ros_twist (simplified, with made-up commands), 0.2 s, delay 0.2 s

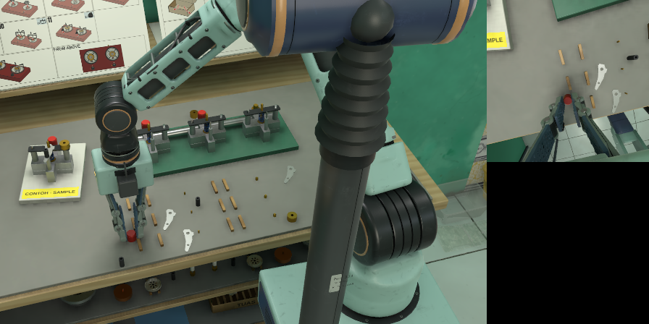R 321 351 38, 0 0 -100, 7 -100 0, 18. Camera -565 379 979, 72 -20 -66, -24 -97 2

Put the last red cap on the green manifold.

twist: {linear: {x: 0.097, y: -0.109, z: 0.103}, angular: {x: 0.00, y: 0.00, z: 0.00}}
gripper: {position: 0.012}
